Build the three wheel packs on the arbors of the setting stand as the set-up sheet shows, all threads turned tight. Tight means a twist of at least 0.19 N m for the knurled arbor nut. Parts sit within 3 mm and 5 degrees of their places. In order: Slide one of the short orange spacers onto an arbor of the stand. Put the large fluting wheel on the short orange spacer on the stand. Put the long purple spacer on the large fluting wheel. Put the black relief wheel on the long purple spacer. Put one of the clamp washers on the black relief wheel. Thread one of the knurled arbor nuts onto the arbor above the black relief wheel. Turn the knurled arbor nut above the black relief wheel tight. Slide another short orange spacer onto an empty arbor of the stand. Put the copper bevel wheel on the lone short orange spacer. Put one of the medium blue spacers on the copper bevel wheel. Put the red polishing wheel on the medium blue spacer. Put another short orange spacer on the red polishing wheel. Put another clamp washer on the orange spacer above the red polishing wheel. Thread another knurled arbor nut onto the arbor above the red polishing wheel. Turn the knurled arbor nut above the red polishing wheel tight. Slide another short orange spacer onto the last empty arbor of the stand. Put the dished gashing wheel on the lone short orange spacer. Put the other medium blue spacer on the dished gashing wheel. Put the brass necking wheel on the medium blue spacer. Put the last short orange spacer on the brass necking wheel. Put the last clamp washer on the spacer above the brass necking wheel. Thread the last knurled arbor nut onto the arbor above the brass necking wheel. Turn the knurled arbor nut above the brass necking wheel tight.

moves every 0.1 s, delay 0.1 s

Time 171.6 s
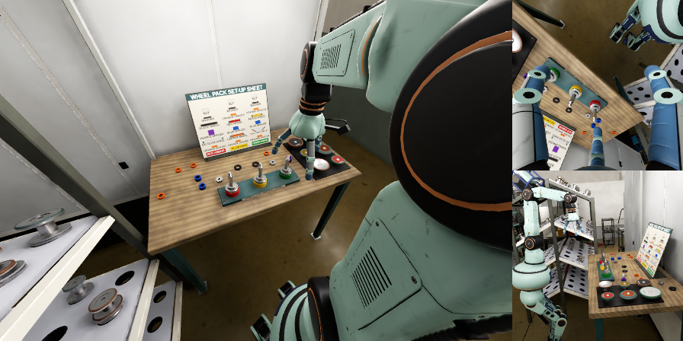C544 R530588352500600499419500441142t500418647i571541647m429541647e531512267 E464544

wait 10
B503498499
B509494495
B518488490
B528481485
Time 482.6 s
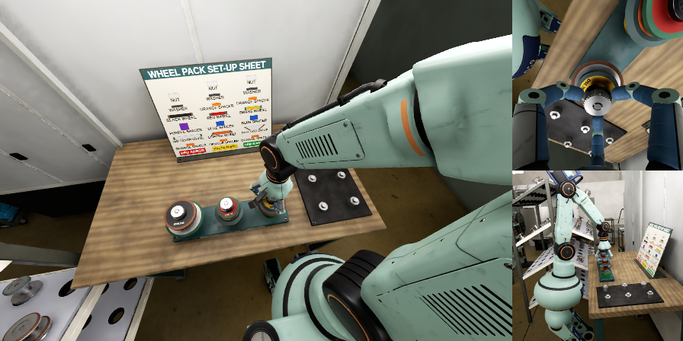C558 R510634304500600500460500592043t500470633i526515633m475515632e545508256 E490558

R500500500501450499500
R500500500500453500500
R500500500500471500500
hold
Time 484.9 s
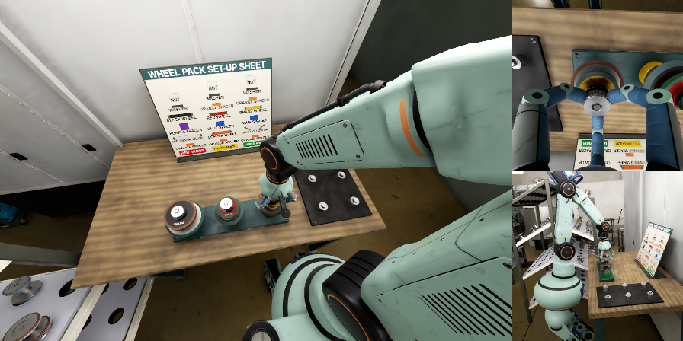C558 R510634304500600501405500532032t500475632i520512632m479512632e545508256 E490558

R500500500500533500500t500512494
R500500500500546501500m516489489
R500500500499550501500t500513493i482490488m517488488
R500500500499552501500t500515492i480489486m519487486
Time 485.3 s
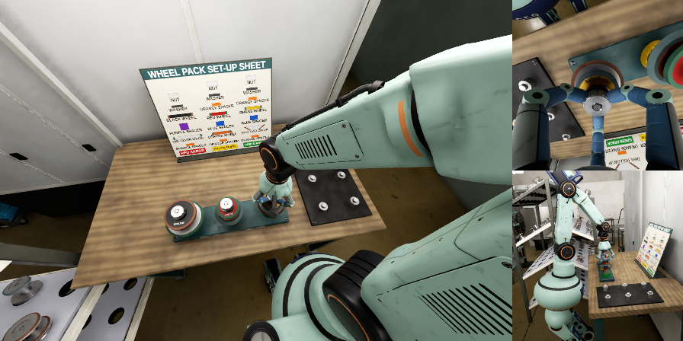C558 R510634304500600501426499568032t500476632i520511632m479513632e545508256 E490558

R500500500500552501500t500517490i478488483m521486483
R500500499500551501500i477487481m522485482
R500500499500552501500
R500500499500552500500i477487482
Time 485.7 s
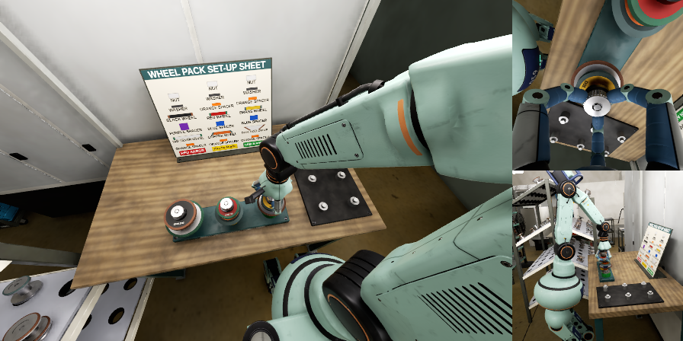C558 R510634304500600500496500600032t500476632i520512632m479513632e545508256 E490558

R500500499500551500500
R500500499500551501500
R500500499500552501500
R500500499500549501500
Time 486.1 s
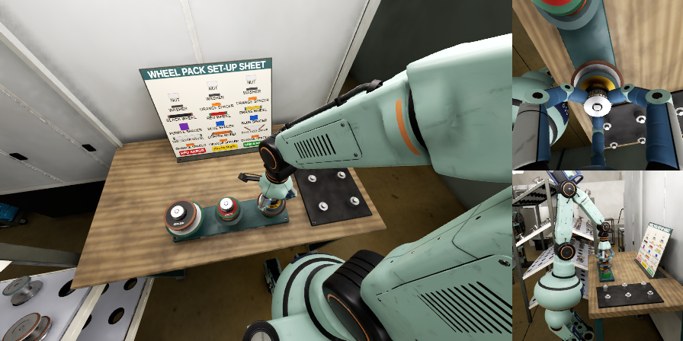C558 R510634304500600500568500574032t500476632i520512632m479513631e545508256 E490558

R500500499500544501500
R499500499500538500500
R499500499500534500500
R499500500500530500500i474489481m519482483
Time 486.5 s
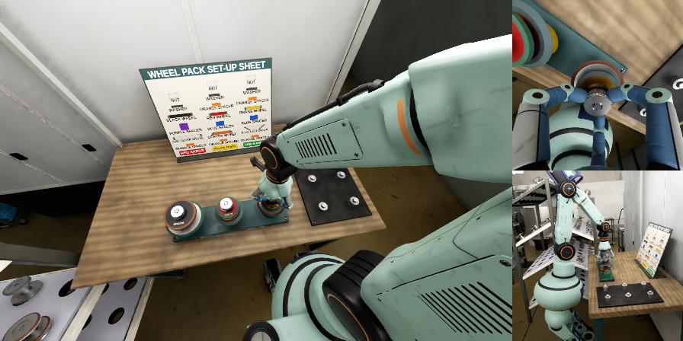C558 R510635304500600500599500516032t500476632i522510632m481514631e544508256 E490558

R499500500500526500500
R499500500500523500500i473492481m518480483
R499500500500521501500i471494480m516478482
R499500500500516501500
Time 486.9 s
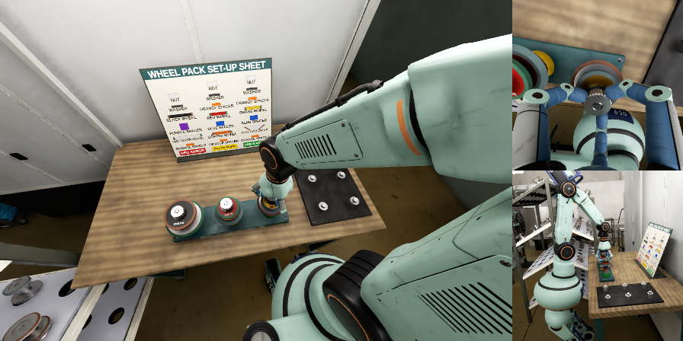C558 R510634304500600500597500477033t500476632i524506632m484518631e545508256 E490558

R499500499500509500500t500517489i470498481m514474482
hold
Ri470501481m513471481
hold
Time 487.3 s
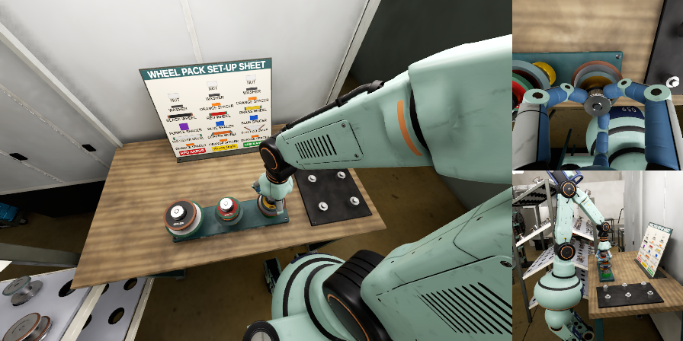C558 R510635304500600500593500464033t500476632i524503632m485519631e545508256 E490558

R499499499t500509495i483497491m510484491
R499498499500501500500t500500499i499500500m501500500
R499497499t500498500i502501500m498501500
Rt500496500i503502500m496502500
R500491500500500501500t500492501i508508502m489503503
R500480500t500489509i520515515m479506515
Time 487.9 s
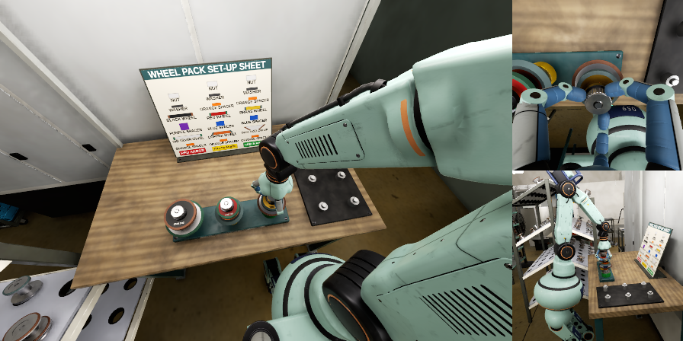C558 R510633304500600500593500464039t500472632i527505632m482521632e545508256 E490558

R501467500500499500500t500477514i517518513m478505513
R503457501i512515509m481504509
R510455504500498500500i504508502
R522458509499497500500m495500501
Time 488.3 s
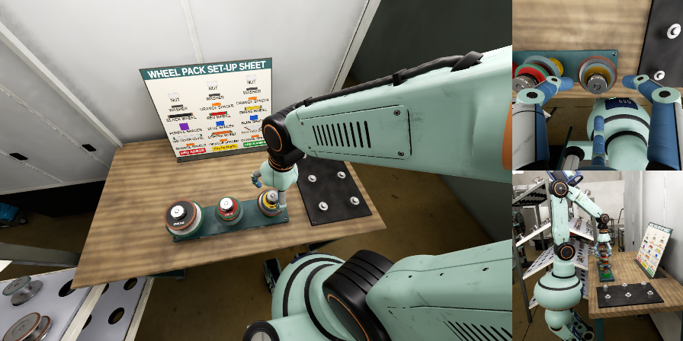C558 R511618305499600501594501465085t500450646i545524647m458527646e551507246 E490558

R532467514499496499500i500501500
R538476517t500499500i500501500
R536484516500497499500t500499500
R529489512
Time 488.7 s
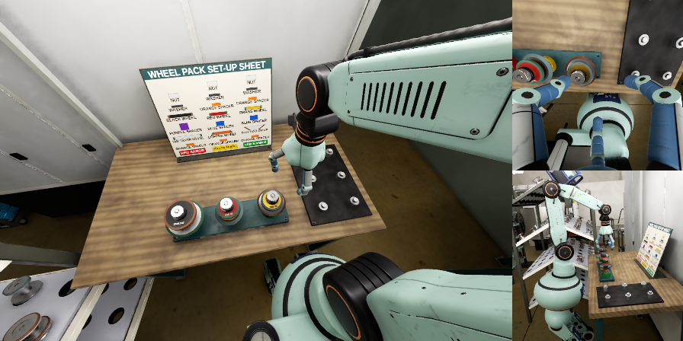C558 R525604310499600500595501469089t500448647i546526647m455526647e553508236 E490558

R518493507
R508497504
R502500501500499499500
R500501500
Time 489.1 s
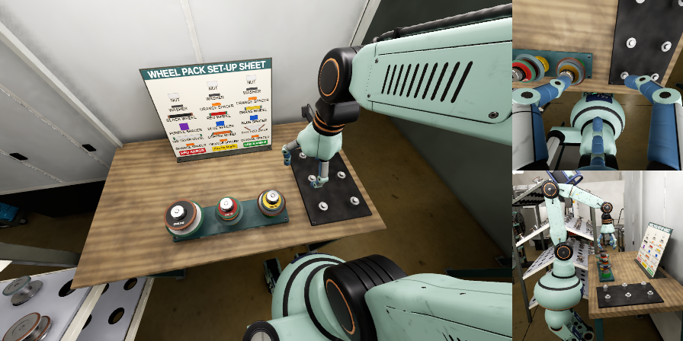C558 R531602313499600500596501471089t500447647i546526647m455526647e550508235 E490558

hold
hold
hold
hold
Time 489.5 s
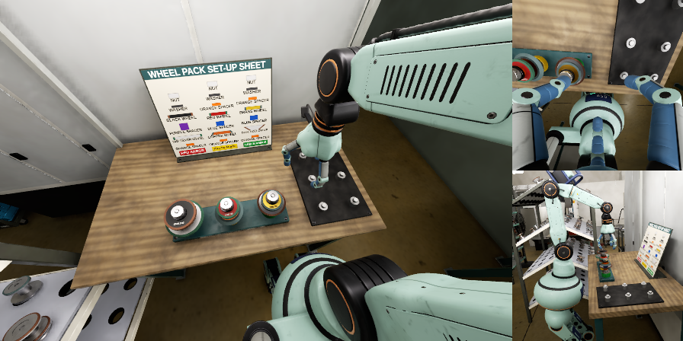C558 R531602313500600500596500471089t500447647i546526647m455526647e551508235 E490558

hold
hold
hold
hold
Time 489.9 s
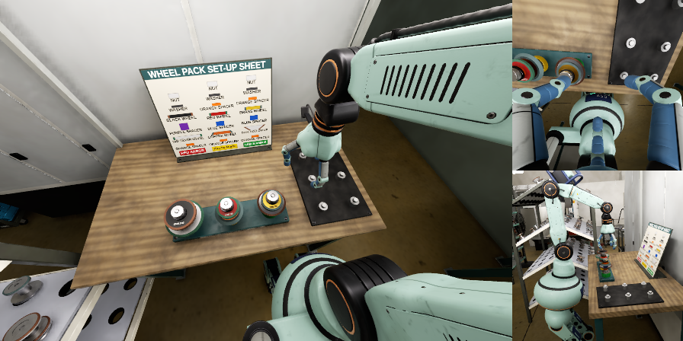C558 R531602313500600500596500471089t500447647i546526647m455526647e551508235 E490558

done
